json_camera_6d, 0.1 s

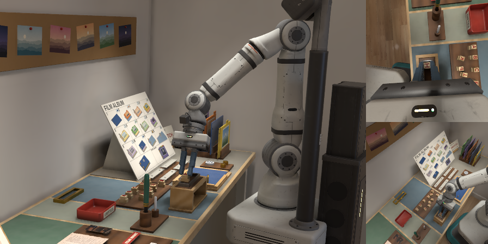R 9 154 1639, -17 95 -24, -95 -10 30, 17. Camera 581, 4 -98 -19
{"arm": {"position": [0.009, 0.154, 1.639], "rotation": [-0.258, -0.283, -0.924, -0.951, -0.095, 0.295], "gripper": 0.017}}

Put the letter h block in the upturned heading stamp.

{"arm": {"position": [0.009, 0.159, 1.640], "rotation": [-0.258, -0.284, -0.924, -0.951, -0.095, 0.295], "gripper": 0.008}}
